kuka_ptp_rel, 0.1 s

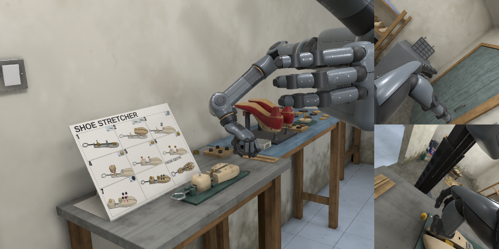R joints 16 92 -48 107 -64 75 53, 313 -312 60, 3 -1 -100, -71 70 -3, 7, tips 17 30 108, 25 63 109, 6 44 75, -13 40 66. L joints 131 20 108 144 -45 -112 -36, 375 424 430, 88 -48 -5, -48 -88 1, 96, tips 17 13 122, 29 -106 123, 6 -107 125, -18 -107 121. Torso joints 692. Base. Camera 532 894 465, -1 -98 -22, -100 3 -6

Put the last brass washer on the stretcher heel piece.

R: PTP_REL {A1 -1.58, A2 0.66, A3 -0.07, A4 0.02, A5 1.79, A6 -2.86, A7 1.63}
R: GRIP(11.5)
R: SET_thumb({thumb_x 0.0, thumb_y 1.6, thumb_z 0.0})
R: SET_index({index_x -0.8, index_y -1.0, index_z 0.0})
L: PTP_REL {A1 -0.01, A2 0.05, A3 -0.05, A4 0.01, A5 -0.04, A6 -0.07, A7 -0.01}
